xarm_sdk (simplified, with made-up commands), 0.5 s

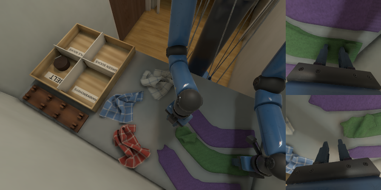R 493 -88 72, 12 -7 -99, 46 89 -1, 29. L 553 245 17, 0 0 -100, -30 95 0, 33. Base. Camera 660 -139 731, -33 -17 -93, -36 93 -4
right.set_servo_cartesian([492.7, -87.8, 72.2, -179.7, 7.6, 152.7])
right.set_gripper_position(264)
left.set_servo_cartesian([553.3, 245.2, 17.0, -179.9, 0.2, -162.6])
left.set_gripper_position(302)
base.move(0.0, 0.0, 0.0)

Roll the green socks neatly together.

right.set_servo_cartesian([497.9, -41.7, 76.6, -179.9, 6.9, 152.7])
right.set_gripper_position(409)
left.set_servo_cartesian([553.5, 245.3, 15.7, -180.0, 0.1, -162.6])
left.set_gripper_position(307)
